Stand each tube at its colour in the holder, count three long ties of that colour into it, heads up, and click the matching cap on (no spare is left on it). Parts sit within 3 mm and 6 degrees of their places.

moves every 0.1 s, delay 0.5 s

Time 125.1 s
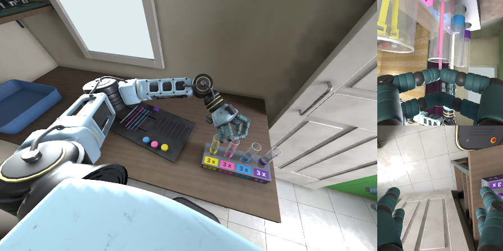C554 R618578252500600500410500544112t519434631i519566631m481566631r481434631e603514177 L545592302560548437570505571000t519506610i519493610m481494609r481505608e436566327 E526553

L499497499t500500499i500500499m500500499r500500499
L499495499t500502500i500498500m500498500r500502500
L496493501500499501500t500509500i500492500m500492500r500508500
L483491511500496505500t500508500r500508500
L467492522500491510500i500494499
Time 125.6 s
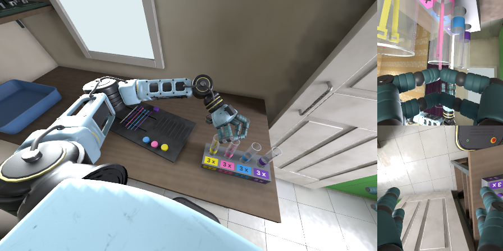C554 R618578252500600500410500544112t519434631i519566631m481566631r481434631e603514177 L545592302560548437570505571000t519506610i519493610m481494609r481505608e436566327 E526553

L450498533501486515500e456479489
L439505540501483518500m500498500e450476484
L433511543501481519500m500499500
L432514545501480519500
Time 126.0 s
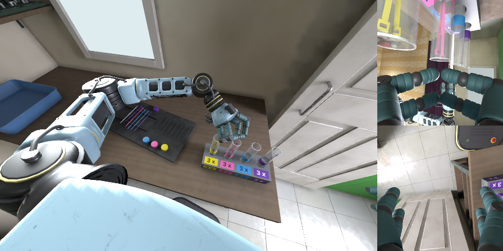C554 R618578252500600500410500544112t519434631i519566631m481566631r481434631e603514177 L544590303560549437570506571005t519511609i519489610m481490609r481509609e435566327 E526553

L432516545501479518500
L432516545501479517500
L432517545501478516500
L432518545502478516500
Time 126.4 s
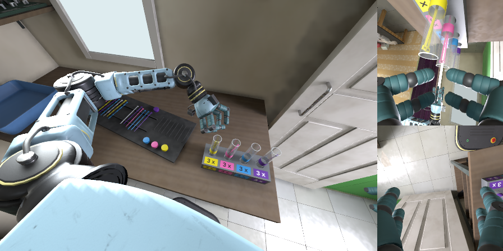C554 R618579252500600500410500544112t519434631i519566631m481566631r481434631e604514177 L528591314561560448555516582013t519515609i519485609m481486609r481514609e423560324 E526553

L432519545502477515500
L433519544502477514500
L433519544503476513500
L433519545503475512500
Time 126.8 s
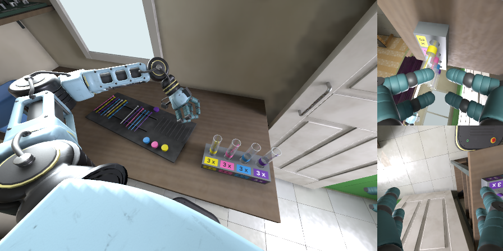C554 R618579252500600500410500544112t519434631i519566631m481566631r481434631e604514177 L505597330559572463529524593013t519515609i519485609m481485609r481514609e407555315 E526553

L432519545504475511500
L432519545504475511500
L432519545505475510500
L433519544505474509500
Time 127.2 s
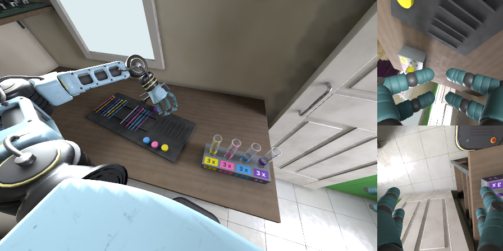C554 R618579252500600500410500544112t519434631i519566631m481566631r481434631e604514177 L482603346554582480499525597013t519515609i519485609m481485609r481514609e397554306 E526553

L433519545506473507500
L432519544506474506500
L433519545507474505500
L433520544507474505500
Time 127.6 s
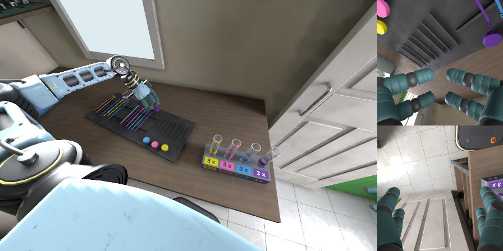C554 R618579252500600500410500544112t519434631i519566631m481566631r481434631e604514177 L459610362547588498468519593013t519515609i519485609m481485609r481514609e393552300 E526553

L434520545508474504500
L435520543508474503500
L442519539508477502500
L451517533507480502500e513507517
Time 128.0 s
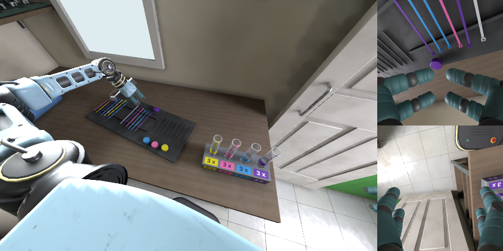C554 R618579252500600500410500544112t519434631i519566631m481566631r481434631e604514177 L436617378538591516440511579013t519515609i519485609m481485609r481514609e392552298 E526553

L466512522505487502500
L480507514504492501500
hold
hold
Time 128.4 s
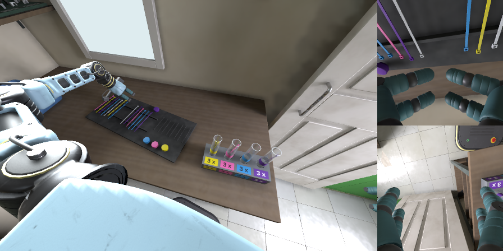C554 R618579252500600500410500544112t519434631i519566631m481566631r481434631e604514177 L414624394528590532419504559013t519515609i519485609m481485609r481514609e394554301 E526553

hold
hold
hold
hold
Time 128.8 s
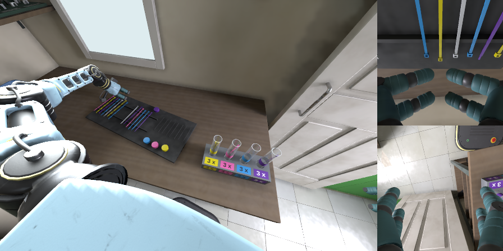C554 R618579252500600500410500544112t519434631i519566631m481566631r481434631e604514177 L403628401522589541411501546013t519515609i519485609m481485609r481514609e398557306 E526553

L502499499
hold
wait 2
L501500498
L502502497
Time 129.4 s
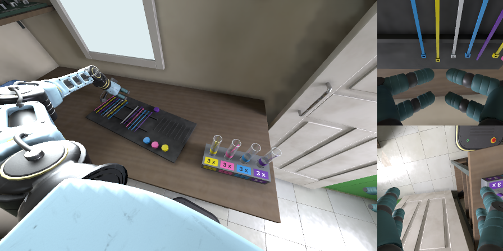C554 R618579252500600500410500544112t519434631i519566631m481566631r481434631e604514177 L403629402522588542411500546013t519515609i519485609m481485609r481514609e398557306 E526553

L502505498
L503508501
L503512504
L504514506
L503512505
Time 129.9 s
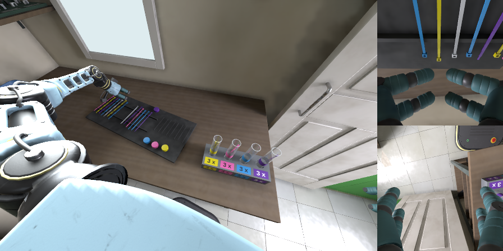C554 R618579252500600500410500544112t519434631i519566631m481566631r481434631e604514177 L403629402522588542411500546013t519515609i519485609m481485609r481514609e398557306 E526553

L502508503
hold
Lt500495500i500505500m500505500r500495500
L500500499
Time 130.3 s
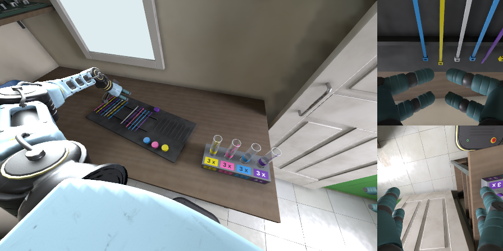C554 R618579252500600500410500544112t519434631i519566631m481566631r481434631e604514177 L404631402522588542411500546013t519515609i519485609m481485609r481514609e399558307 E526553

Lt500495500i500505500m500505500
L500500498t500495500i500505500m500505500r500495500
Lt500495500i500505500m500505500r500495500
Lt500495500i500505500m500505500r500495500
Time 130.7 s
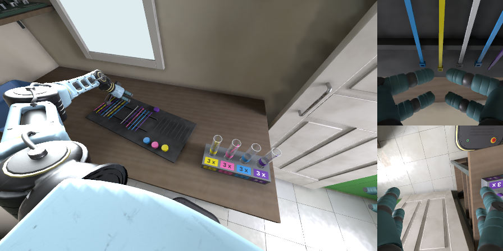C554 R618579252500600500410500544112t519434631i519566631m481566631r481434631e604514177 L405635404522588542411500546013t519515609i519485609m481485609r481514609e402560309 E526553

L500499499t500499499i500501499m500501499r500499499
Lt500497497i500504497m500504497r500496497
Lt500495496i500508495m500507495r500493495
L500498499t500494496i500509494m500509494r500492494
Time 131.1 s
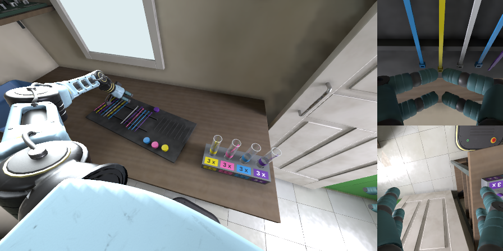C554 R618579252500600500410500544112t519434631i519566631m481566631r481434631e604514177 L405635404522588542411500546002t519509609i519490609m481491609r481510609e402560309 E526553

L500495499
L501489498500501500500r500493495
L506477495499503500500
L513464489498505499500
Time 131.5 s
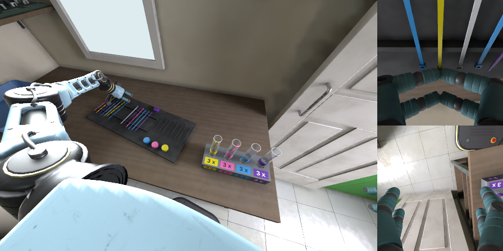C554 R618579252500600500410500544112t519434631i519566631m481566631r481434631e604514177 L405636404522588542411500546000t519506609i519493609m481493609r481507609e402560309 E526553

L527458479496510496500
L540458468495516494500
L550461461494520492500
L554464458493522491500
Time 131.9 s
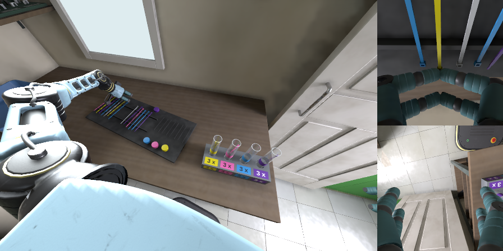C554 R618579252500600500410500544112t519434631i519566631m481566631r481434631e604514177 L405634404522588541411500546000t519506609i519493609m481495608r481506608e401560309 E526553

L555466457493523490500
L555467456493523489500
L556468456494523488500
L556468455495523487500
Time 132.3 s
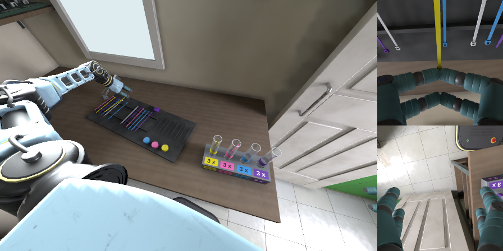C554 R618579252500600500410500544112t519434631i519566631m481566631r481434631e604514177 L412622398528589536416504554000t519506609i519493609m481495608r481506608e396555303 E526553

L556468455495523487500
L556468455495523486500
L556469455496523485500
L555469455496522484500
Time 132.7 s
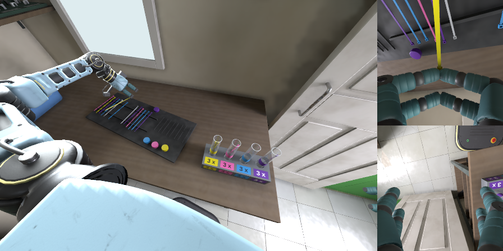C554 R618579252500600500410500544112t519434631i519566631m481566631r481434631e604514177 L431610383544587521434516573000t519506609i519493610m481495608r481506608e392552297 E526553

L555469455497521484500
L555469454497521483500
L556470454498521482500
L556469454498521481500
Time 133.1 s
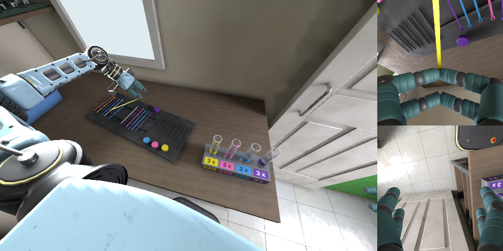C554 R618579252500600500410500544112t519434631i519566631m481566631r481434631e604514177 L451599368559581503458528586000t519506609i519493610m481495608r481506608e390551295 E526553

L555470454498520480500
L555469454499519480500
L555470454499518479500
Re500501500 L555470454499517478500e516502521
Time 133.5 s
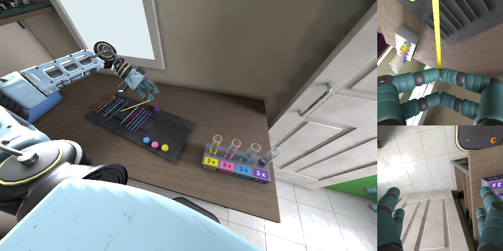C554 R618579252500600500410500544112t519434631i519566631m481566631r481434631e604514177 L467590355569571487482535592000t519506609i519493610m481495608r481506608e391551296 E526553

L556470454499517477500
L556470454499516476500
L556471454499515475500
L555472454499514474500
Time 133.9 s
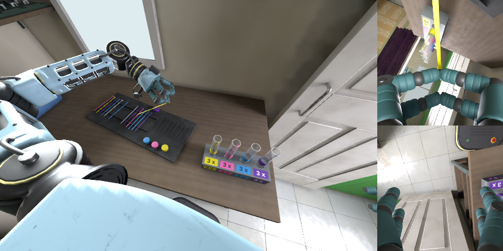C554 R618579252500600500410500544112t519434631i519566631m481566631r481434631e604514177 L489578337578553466515537592000t519506609i519493610m481495608r481506608e393552300 E526553

L555473454499513473500
L554475454499512473500
L550481458498510474500
L542487465498508477500
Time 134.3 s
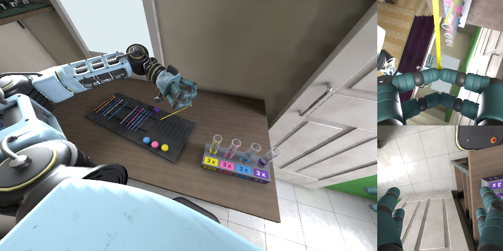C554 R618579252500600500410500544112t519434631i519566631m481566631r481434631e604514177 L508568321580532449542530586000t519506609i519493610m481495608r481506608e400552308 E526553

L528495477498505483500
L515501487499502490500
L505503495499500495500
hold
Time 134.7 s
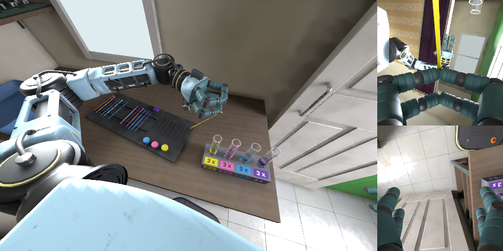C554 R618579252500600500410500544112t519434631i519566631m481566631r481434631e604514177 L527558306576508436563514576000t519506609i519493610m481495608r481506608e412557319 E526553

hold
hold
hold
hold
